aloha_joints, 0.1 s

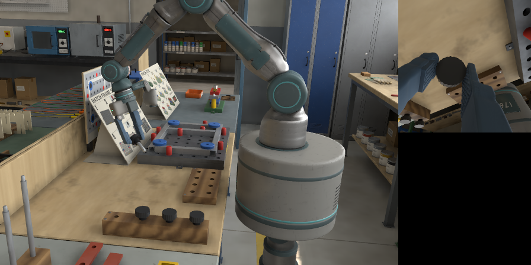R joints -14 41 96 1 63 -139, 515 122 160, -33 -7 -94, -43 -88 22, 38. Torso joints 254. Base. Camera -217 1200 598, 40 -86 -31, -90 -43 2
[-0.240, 0.712, 1.673, 0.015, 1.100, -2.427, 0.42, 0.254, 0.000, 0.000, 0.000]

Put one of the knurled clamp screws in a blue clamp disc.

[-0.168, 0.683, 1.723, -0.164, 1.019, -2.258, 0.32, 0.254, 0.000, 0.000, 0.000]
